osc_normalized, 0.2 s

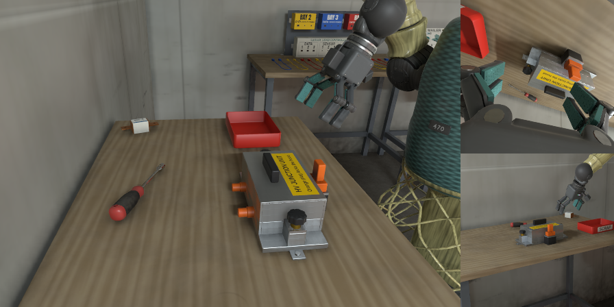R 644 -18 173, 48 -14 -87, 22 97 -3, 112. Base. Camera 1116 522 409, -40 -80 -44, -90 43 2

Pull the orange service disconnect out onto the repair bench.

[-0.068, 0.309, -0.019, -0.023, -0.178, -0.072, -1.00, 0.000, 0.000, 0.000]
